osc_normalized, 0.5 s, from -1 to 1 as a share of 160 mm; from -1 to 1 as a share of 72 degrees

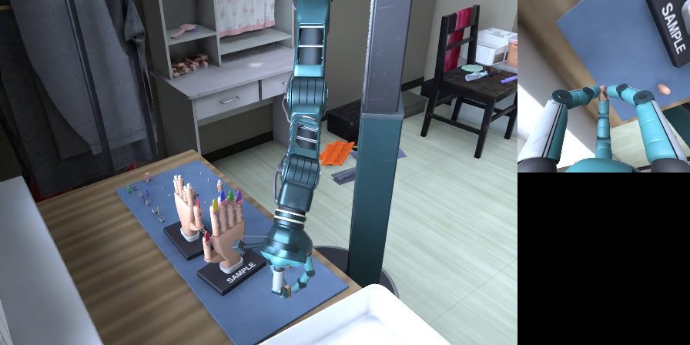R 63 607 83, 0 0 -100, -22 -97 0, 11, tips 0 -14 152, 12 7 152, -11 6 152. Base. Camera -41 1267 783, 19 -82 -53, -98 -20 -4

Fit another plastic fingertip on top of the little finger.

[-0.001, -0.002, 0.249, 0.000, 0.000, 0.000, 1.00, 0.000, 0.000, 0.000, 0.000, 0.000, 0.000, 0.000, 0.000, 0.000, 0.000, 0.000, 0.000]
